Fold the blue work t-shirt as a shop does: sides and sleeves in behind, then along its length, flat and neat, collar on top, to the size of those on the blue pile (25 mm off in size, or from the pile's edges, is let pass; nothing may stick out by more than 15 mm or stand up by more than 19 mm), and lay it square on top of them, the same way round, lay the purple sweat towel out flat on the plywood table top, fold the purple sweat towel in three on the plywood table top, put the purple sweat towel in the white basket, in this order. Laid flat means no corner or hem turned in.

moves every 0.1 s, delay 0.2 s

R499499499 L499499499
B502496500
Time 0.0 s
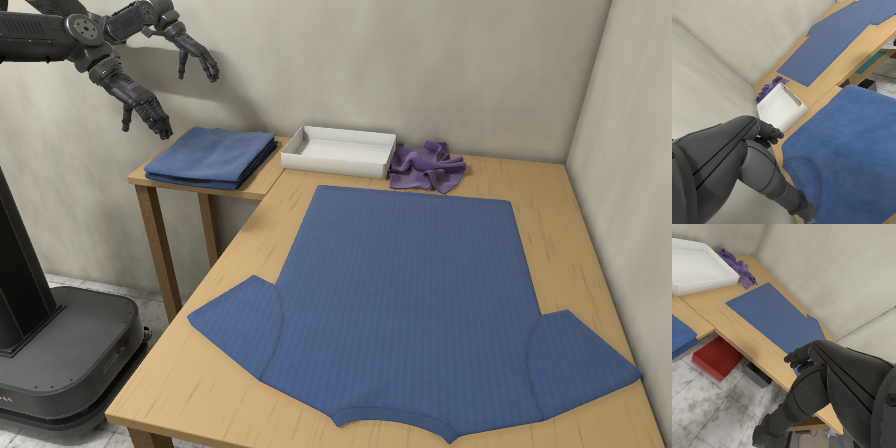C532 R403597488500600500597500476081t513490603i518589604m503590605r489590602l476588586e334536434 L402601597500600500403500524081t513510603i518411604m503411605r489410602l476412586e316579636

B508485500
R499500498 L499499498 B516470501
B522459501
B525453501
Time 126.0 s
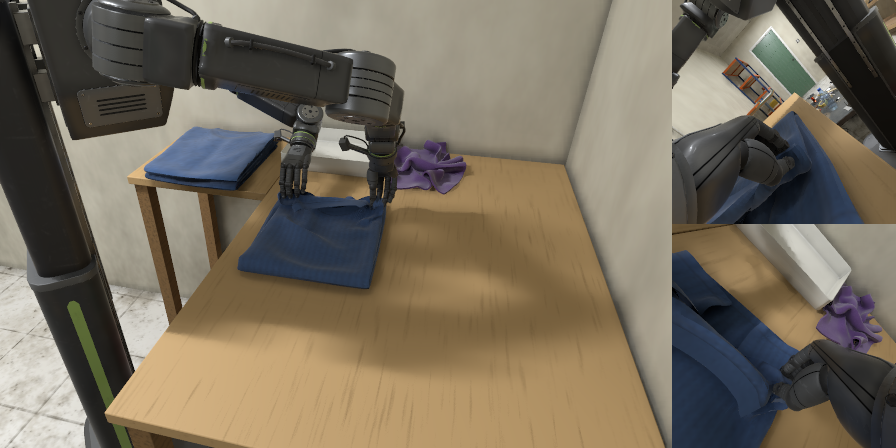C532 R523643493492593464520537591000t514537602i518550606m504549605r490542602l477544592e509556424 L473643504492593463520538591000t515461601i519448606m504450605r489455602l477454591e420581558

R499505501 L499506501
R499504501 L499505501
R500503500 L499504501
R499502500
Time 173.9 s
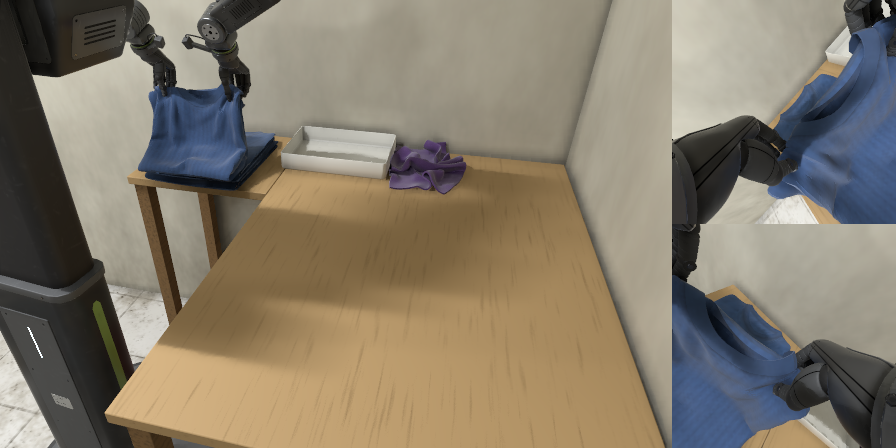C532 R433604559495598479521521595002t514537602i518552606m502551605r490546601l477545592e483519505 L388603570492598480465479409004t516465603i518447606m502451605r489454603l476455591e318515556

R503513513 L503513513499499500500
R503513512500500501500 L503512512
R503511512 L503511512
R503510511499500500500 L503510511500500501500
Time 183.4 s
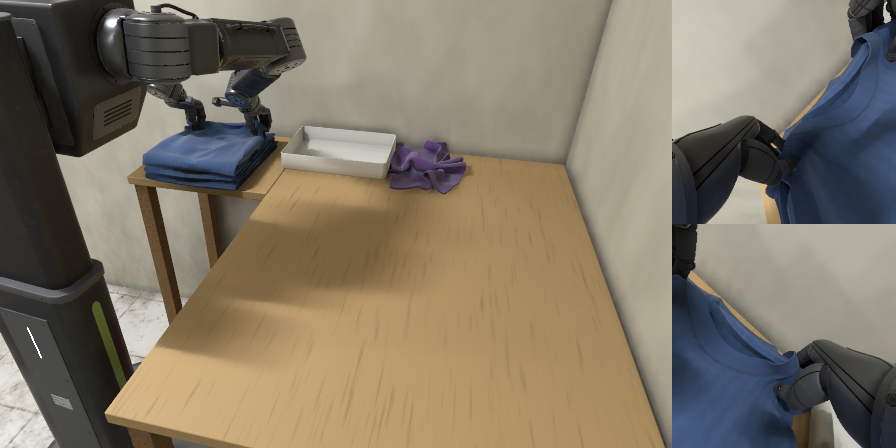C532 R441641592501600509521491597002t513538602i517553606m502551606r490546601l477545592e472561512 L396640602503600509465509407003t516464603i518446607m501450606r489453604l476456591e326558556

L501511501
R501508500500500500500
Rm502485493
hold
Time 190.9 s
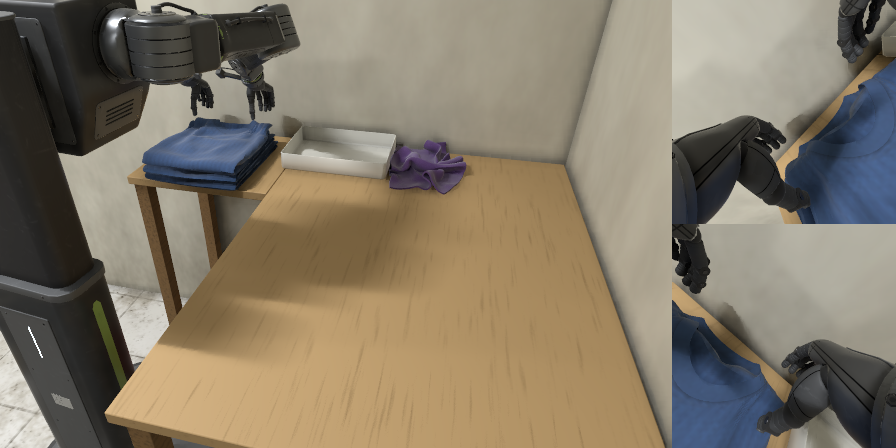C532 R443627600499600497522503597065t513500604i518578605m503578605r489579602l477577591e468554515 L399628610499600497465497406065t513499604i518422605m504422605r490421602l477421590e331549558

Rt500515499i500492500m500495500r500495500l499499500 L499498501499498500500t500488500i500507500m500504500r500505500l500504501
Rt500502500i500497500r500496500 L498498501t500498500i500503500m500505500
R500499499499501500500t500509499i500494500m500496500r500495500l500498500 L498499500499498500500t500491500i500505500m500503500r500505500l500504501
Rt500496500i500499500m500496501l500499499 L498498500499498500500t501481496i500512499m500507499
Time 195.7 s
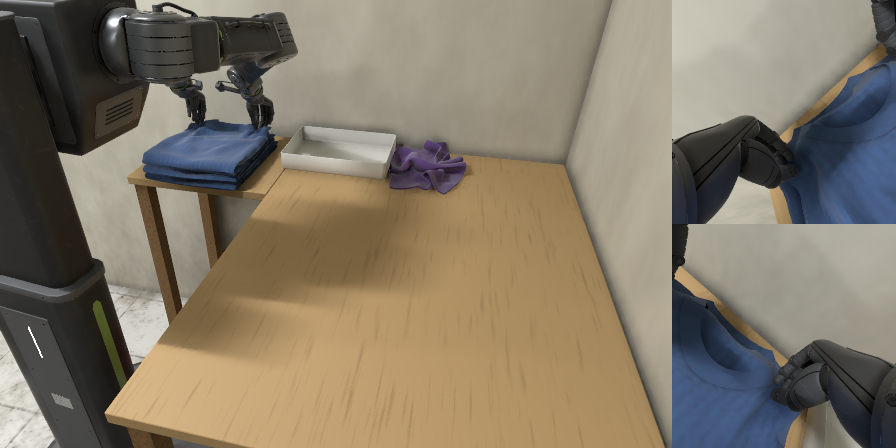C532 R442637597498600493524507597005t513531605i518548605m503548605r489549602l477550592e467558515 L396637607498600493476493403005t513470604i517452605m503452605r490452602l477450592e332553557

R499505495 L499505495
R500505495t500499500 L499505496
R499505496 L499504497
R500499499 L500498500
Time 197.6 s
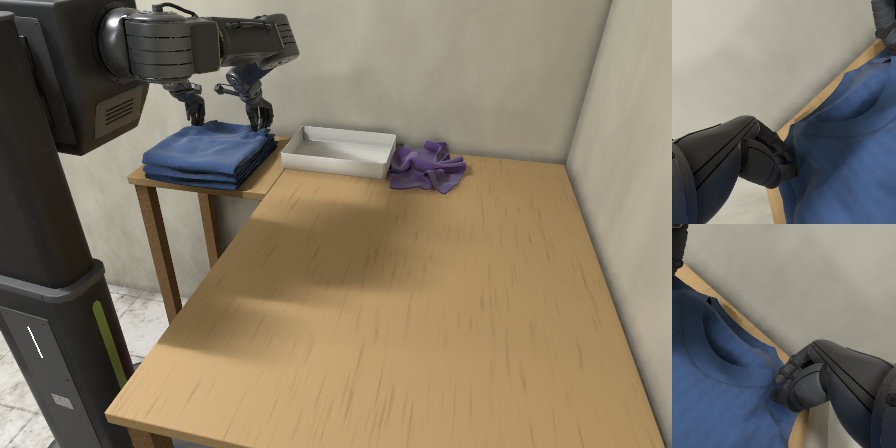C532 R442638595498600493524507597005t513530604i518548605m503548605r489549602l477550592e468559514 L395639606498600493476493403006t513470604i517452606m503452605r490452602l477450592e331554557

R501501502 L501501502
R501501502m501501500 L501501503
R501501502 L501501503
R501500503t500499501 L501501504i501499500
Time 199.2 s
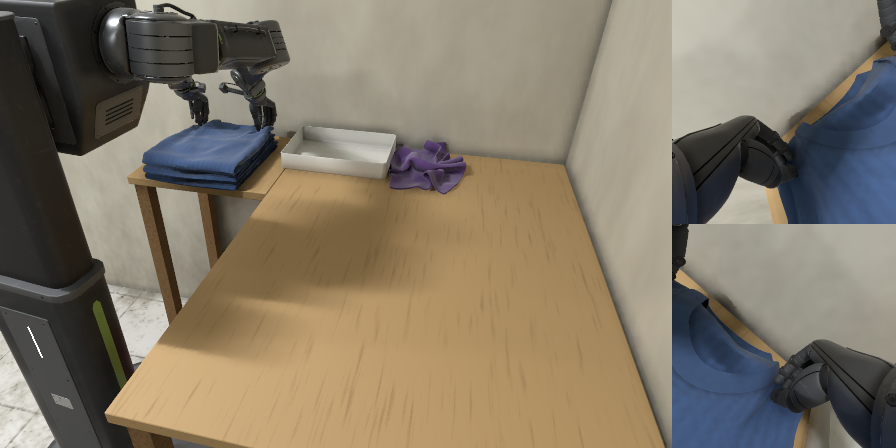C532 R443639601498600493524508597006t512530605i518548605m504548605r489549602l477550592e463562516 L396640612498600493476493403006t513470605i518451605m503451605r490452602l477450592e336557557

R501500502 L501500503t500498499
R501500502t500501500 L501500503
Rr500497500l500497500 L500500502
R501500501t500506498i500497499m500499499r500495500l500495500 L500500502
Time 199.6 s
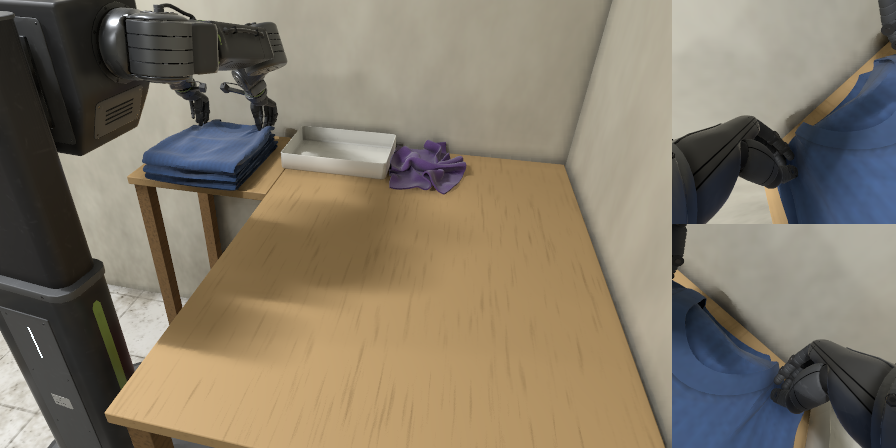C532 R444639602498600493524507597005t513531604i518548605m504548605r489549602l477550592e461563516 L397640614498600493476492403006t513470605i518451605m503452605r490452602l477450592e337558557

Rt501511496i499495498m500497499r500495500l500495500 Lt500498500m500499500
hold
Ri500497499
Rt501504499
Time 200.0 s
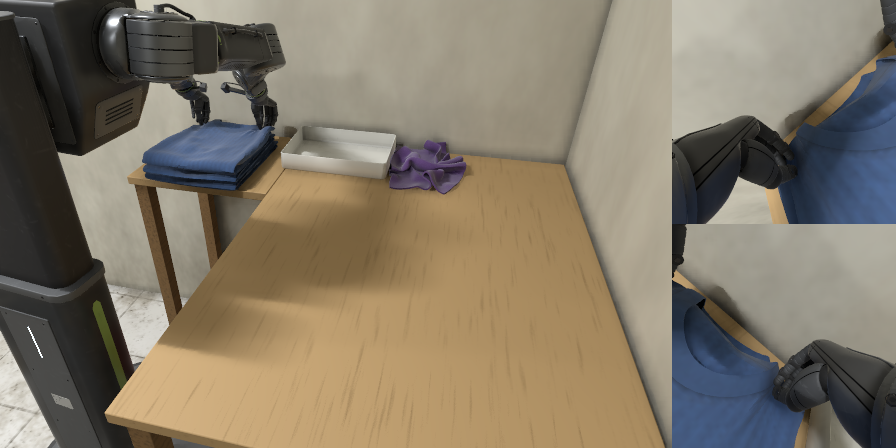C532 R444639603498600493524507597000t513536602i517545604m504546604r489544602l477546592e460563517 L397640615498600493476493403005t513470604i518451605m503452605r490452602l477450592e337558557

Rt501503499
Rr500499500 Lt500499500r500499500l500499500
R500497498t500501500i500498500m500501500r500501500l500501500 L500498499t500501500i500498500m500498501r500498500l500498500
R500494498t500497501i500501500m500502500r500503500l500503500 L500495499t500500499i500499500m500499500r500499500l500499500
R500491498t500490502i500506501m500507501r500507500l500508500 L500491498t500504499i500496500m500496500r500496500l500496500
R500488498t500493502i500503501m500503501l500505500 L500487498t500501499i499500500m500499500r500499500l500499500
R499485497t500491502i500506501m500506501r500508500l500506500 L500484496t500505500i500497500m500496500r500496500l500496500
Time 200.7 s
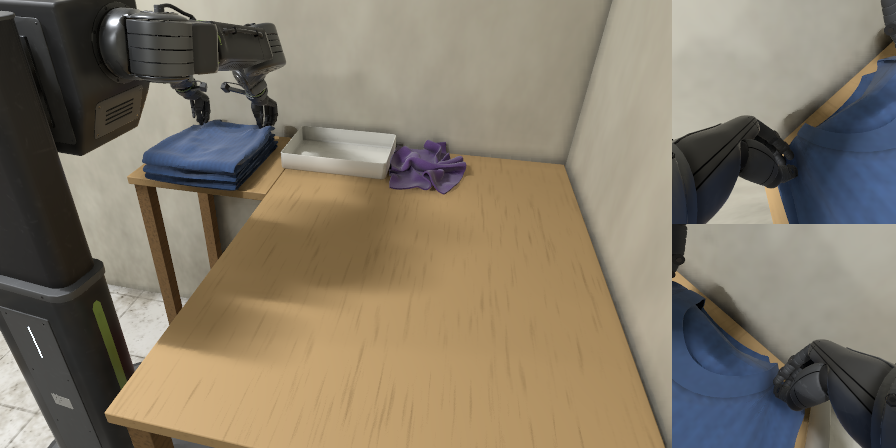C532 R444639603498600493524507597000t513537602i518546605m504546604r489544602l477546592e461563517 L397640615498600493476493403007t512470605i518450605m503450605r490450602l477449592e337558557

R499482495t500496501i500502500m500502500r500503500 L500482495t500502501m500499500r500498500l500498500
R498481493t500495500i500504500m500504500r500505500l500505500 L500481493t500504501i500497500m500497500r500497500l500497500
R498481491 L500481491
R498482490r500502500 L499483489t500501500
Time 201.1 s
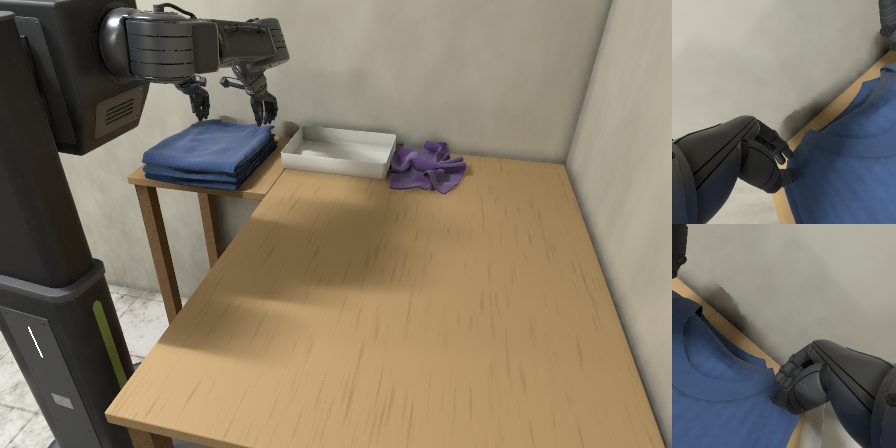C532 R444635603498600493524507597012t513527605i518551605m504552605r489552602l477553592e463560516 L397635614498600493476493403014t512474604i518448605m503447605r490447602l476445592e335555557

R498484488501500500500 L499484488501500499500i500499500
R497485487502500499500 L499485486502500499500
R497487485502500499500 L499485485503500499500e491487500
R497487484502500499500e512486494 L498487484
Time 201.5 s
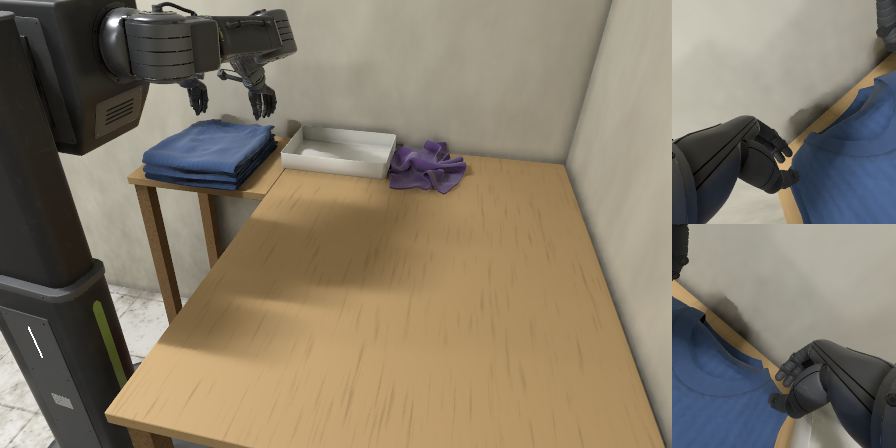C532 R444629600498600494524507597017t513525604i518554606m504554605r489555602l477556592e467556515 L397630612498600494476493403017t512476605i517446605m503446605r490445602l476444592e332551557

R497489483502500500500 L497488483502500499500
R497490482502499500500 L497490483502500499500
R497493482502500500500 L497492483
R497494483502500500500 L497494484502500500500
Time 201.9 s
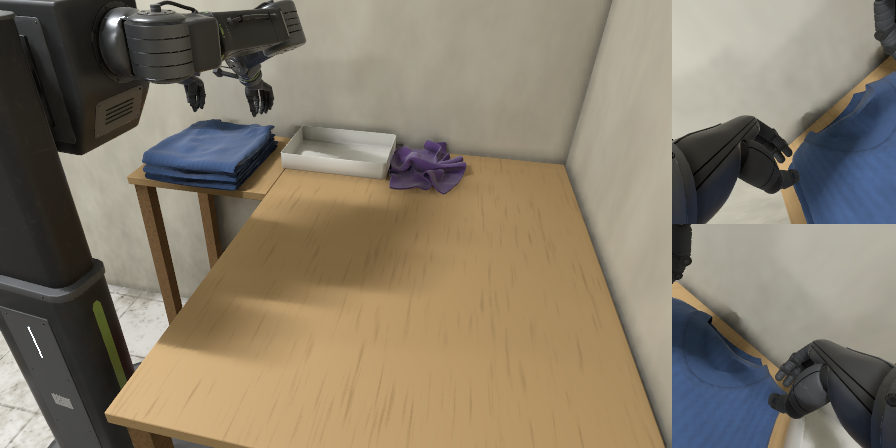C532 R442625595499600497524504597017t513525604i518554606m504554605r489555602l477556592e472551513 L396625607499600497476496403017t512475605i518446605m503446605r490445602l476444592e328547557

R498495485 L497495484
R498497486501500499500 L497496486502500500500
R498498488 L497497488
R498499491 L498498491
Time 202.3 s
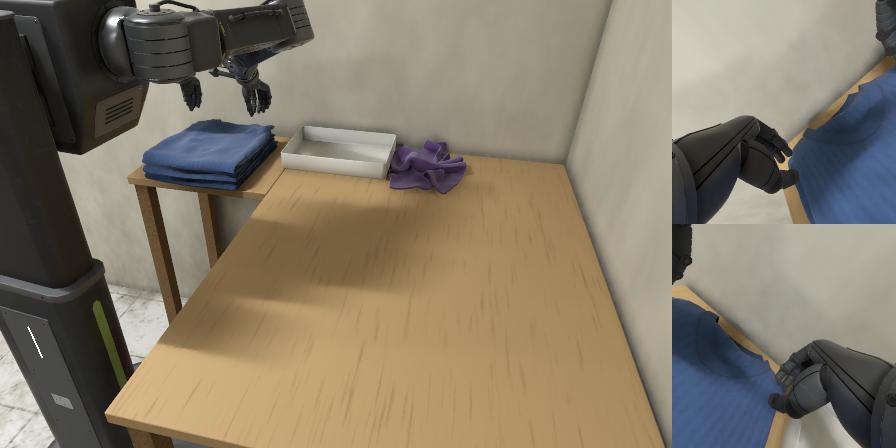C532 R442623590499600499524501597017t513525604i518554606m504554605r489555602l477556592e476549510 L395623602500600499476499403017t512475605i518446605m503446605r490445602l476444592e325545557

hold
R500499497
R500499498
hold
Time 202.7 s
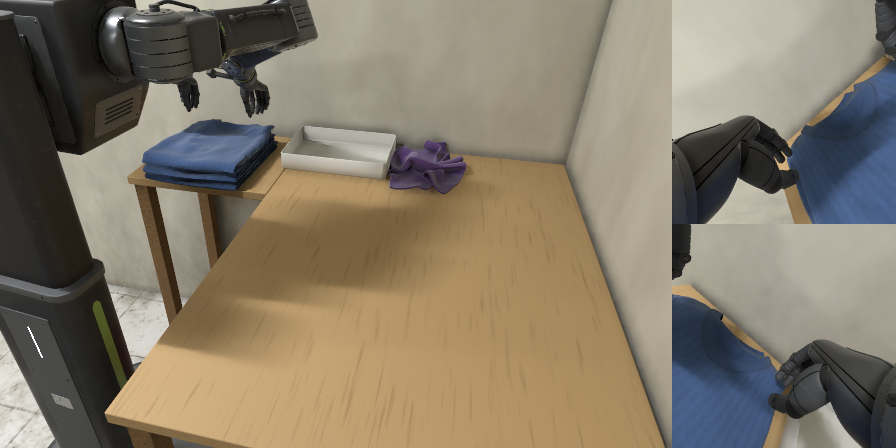C532 R441622587500600500524500597017t513525604i518554606m504554605r489555602l477556592e478549509 L394622599500600500476500403017t512475605i518446605m503446605r490445602l476444592e323545557

hold
R500502499 L500502499i500501500
R500505500t500501500i500499500m500499500r500499500l500499500 L500505500499500500500t500499500r500501500l500501500
R500509500t500504499i500497499 L500509500m500501500
R500511500499499501500t500501500i500498500m500498500r500498500l500498500 L500512501t500498500i500502500m500502500r500502500l501502500
R501513501t500504499i500497499m500499500l500498500e495506503 L500514501499500500500t501495498i500503499
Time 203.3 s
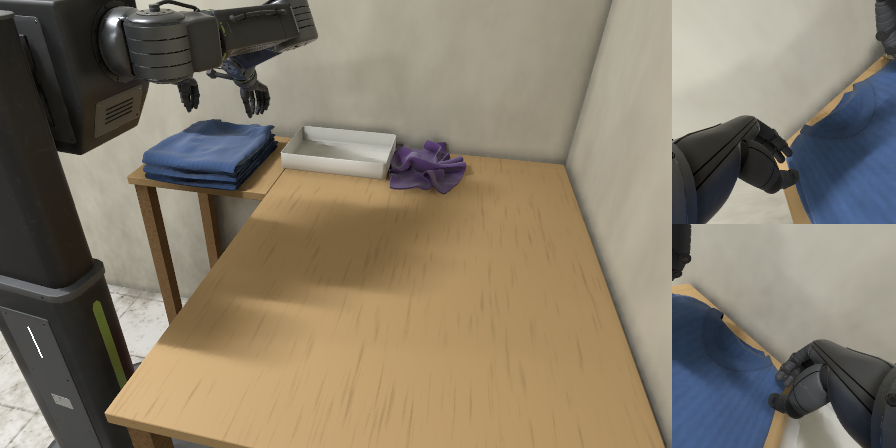C532 R441623587500600499524501597017t513525604i518554606m504554605r489555602l477556592e478549509 L394623599500600500476500403017t512475605i518446605m503446605r490445602l476444592e323545557

R501514501498500501500t501511497i499493498m500497499r500498500l500497500 L500515501498500500500t500498500i500503500m500502500r500502500l500502500e508507501
R500516501t500500501i499500500m500501500r500498500l500498500 L500516501498500501500t500495499i500503499m500501499
R500517501498500500500t501507498i500496499m500497499r500498500l500498500 L500516501498500501500t501489496i500506498m500503498r500502500l500502500
R500517501498500501500t499495502i500502501m500499501r500498500 L500517501498500501500t500501500i501500500m500501500
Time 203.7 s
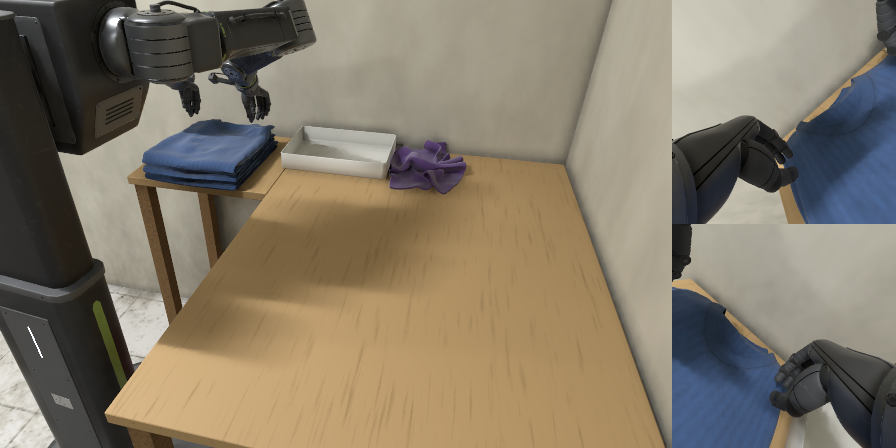C532 R441627588499600498524502597009t513529603i518550604m504552605r489553602l477554592e477551510 L395628599500600498476498403011t513472604i517449605m503448605r490447602l477446592e324548557

R501516501t500502500i500499500m500499500r500498500l500498500 L500516501498500500500t501494498i500503499m500502500r500502500l500502500
R501515501499500501500t501512496i500494498m500497499 L500515501498500500500t499506502i500498501m500500501
R500514501499499500500t500499500i500501500m500499500 L499514501t500501501r500502500l500502500
R501511501499500500500t500505498i500498499m500497499r500499500 L500512501499500500500t501490496i499506498m500503499
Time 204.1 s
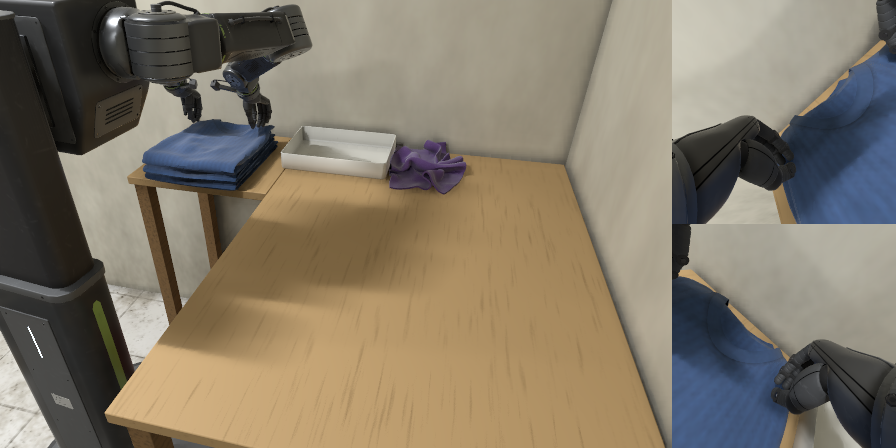C532 R442633589499600495524505597006t513531604i517549605m504551605r489550602l477552592e475554511 L395633600499600495476495403005t513468603i518452604m503449605r490449602l477448592e327550557

R500509500499500500500t499494503i500502502m500500501 L500509500499500500500t500501500i500499500m500500501
Rt500502500i500499500m500499500r500496500l500496500 L500505500t501489496i500506498m500504499r500504500l500504500
R500502499t501512495i500494498m500497499 Lt499506503i501498502m500500501r499500500l500500499
R500500499t500497501i500501500m500500501r500501500l500501500 Lt500498500i500501500m500502499r500503500l500503500
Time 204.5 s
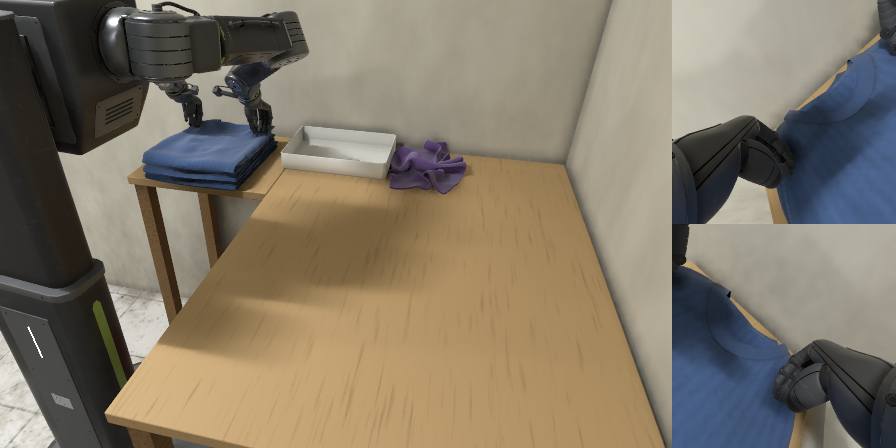C532 R442638589498600494524506597000t513535602i517547604m504548604r489549602l477551592e473557511 L395638601499600494476493403000t513463602i517454604m503451604r490451602l477450592e328553557

Rr500502500l500502500 Lt502488495i499508497m500505498r500503500l500503500
Ri500502501 Lt500504501i500499500m500499500r500499500l500498500
Lm500498501r500497500
Lt500508503
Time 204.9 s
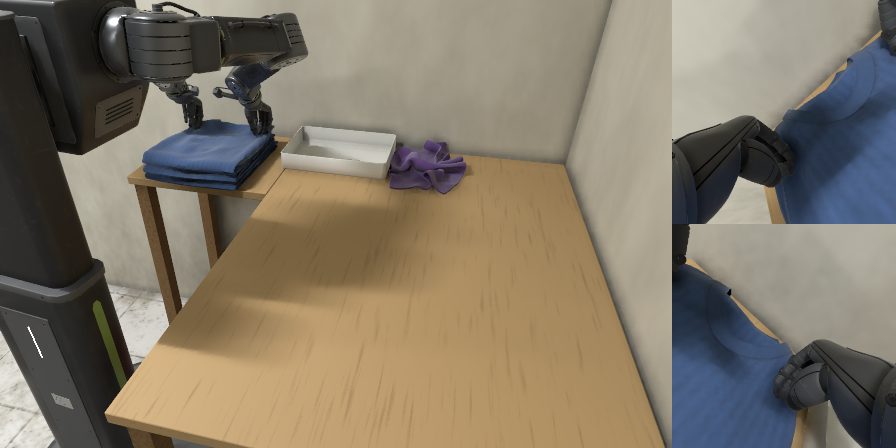C532 R442638589498600494524506597001t513534603i518547605m504548605r489548602l477550592e473558512 L395638601499600493476493403000t513463602i517454604m503453604r490454602l476452592e328554557

R500500499 L500500499m500499501
hold
R500501499
L500500499
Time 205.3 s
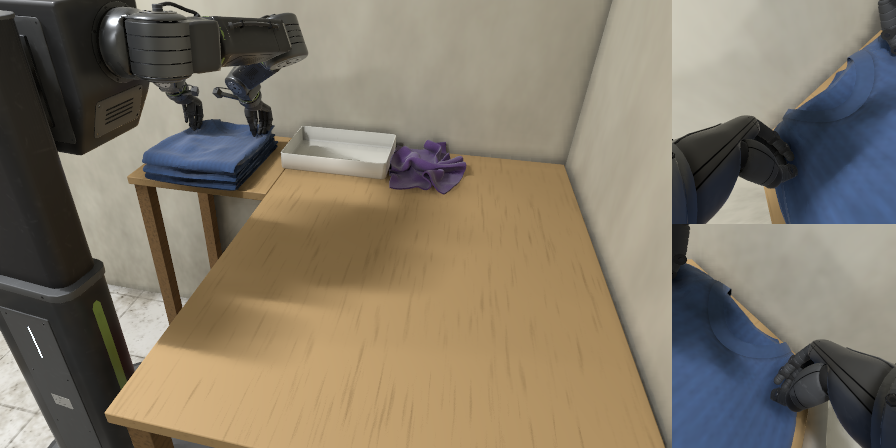C532 R442638589498600494524506597005t513531605i518548605m504548606r489548602l477550592e473558512 L395639601499600493476493403005t513470605i518453605m503452605r490451602l477449592e328554557

R500501498 L500501498
R500501498
R500501498
R500501499 L499501499
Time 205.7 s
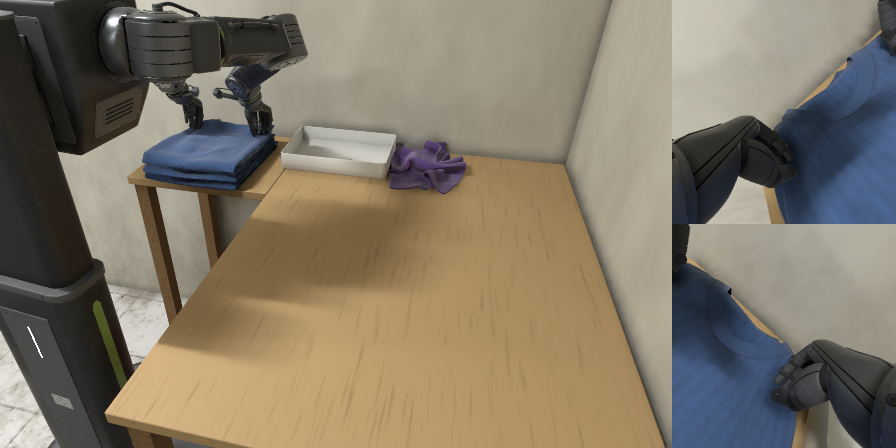C532 R442639589498600494524506597005t513531605i518548605m504548606r489548602l477550592e472558512 L395639601499600493476493403005t513470605i518453605m503452605r490451602l477449592e329554557

R500501499
L499501499
R499501498 L500501499
R500501498
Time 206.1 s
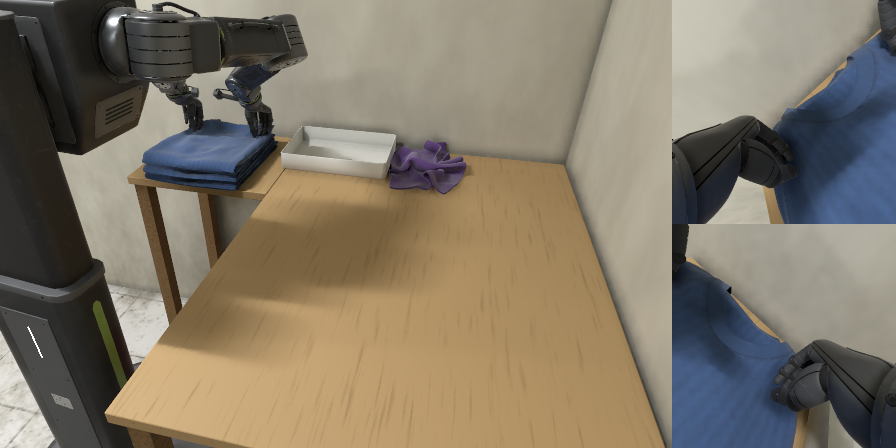C532 R442639589498600494524506597005t513531605i518548605m504548606r489548602l477550592e472559512 L395639601499600493476493403005t513470605i518453605m503452605r490451602l477449592e329554557

hold
R500501499 Li500499501
Rm500500499
Lm500499500
Li500499500
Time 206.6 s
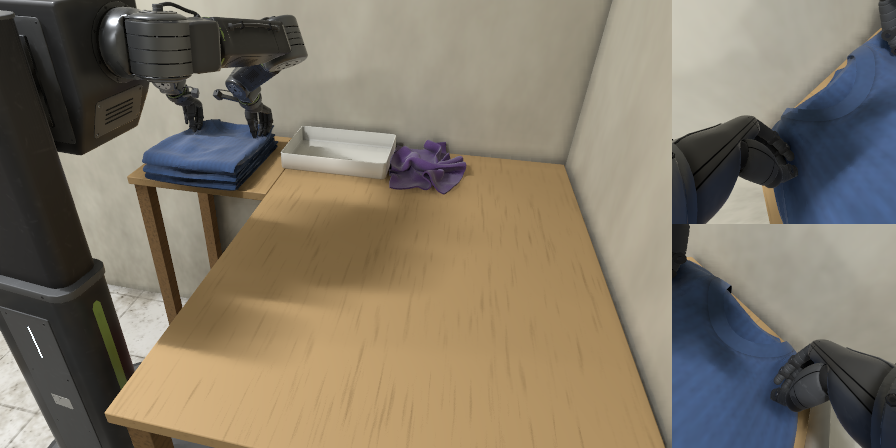C532 R442640589498600494524506597005t513531605i518548605m504548606r489548602l477550592e472559512 L395640601499600493476493403005t513470605i518452605m503452605r490451602l477449592e329555557

hold
Li500498500
Rm500500501
Rr500501500
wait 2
R500500500 L500500500
L500500501i500499501
R500500501i500501501 L500500502
R501500502 L500500502
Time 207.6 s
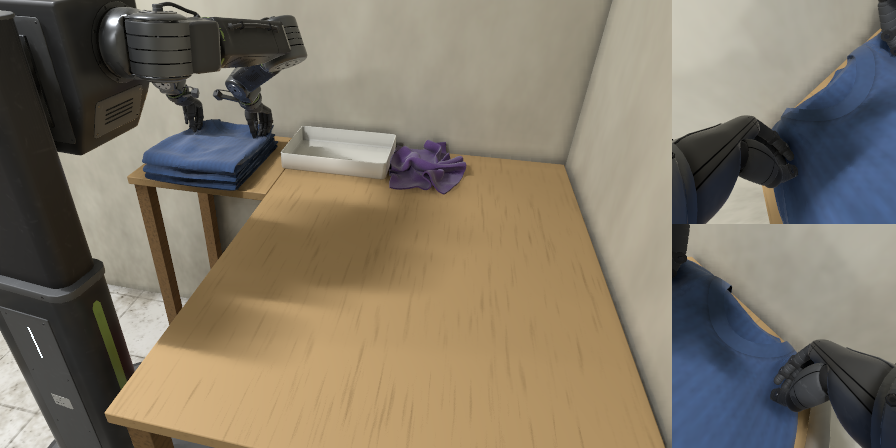C532 R442640589498600494524506597005t513531605i518548605m504548605r489549602l477550592e472559512 L395640601499600493476493403006t513470605i518452605m503452605r490451602l477449592e329555557

R501501503 L501500503
R501501503m500501500 L501501503
R501500503 L501501504
R501500504 L501500504m500499501
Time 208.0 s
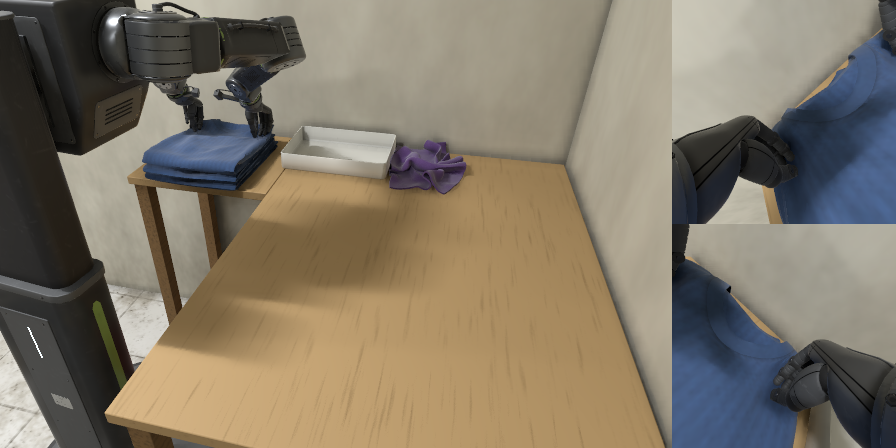C532 R442640590498600494524506597004t513531605i518547605m504548605r489549602l477550592e471559512 L395640602499600493476493403005t513470605i518453605m503452605r490451602l477449592e329555557

R501501504i500503500 L501500504i500497501m500499501
R501501505m499501500 L501500505
R501501505i500504501 L501501505
R501500505 L501501505i500496500
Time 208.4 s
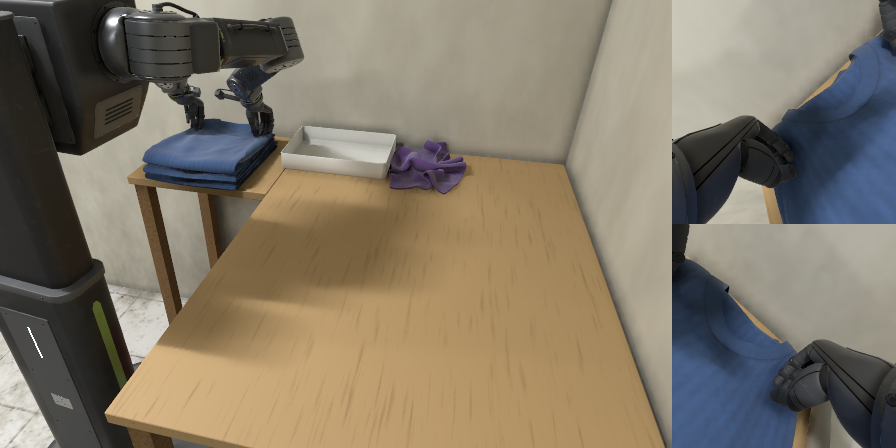C532 R442640592498600494524507597004t513531605i517546605m504548605r489549602l477550592e471560512 L395640603499600493476493403005t513470605i518453605m503452605r490451602l477449592e330555557

R501500505i500504501m500502501 L501501505
R502501505 L501501506
R502501505i501505501 L501501506i500496501
R501501505 L501501506m500498501
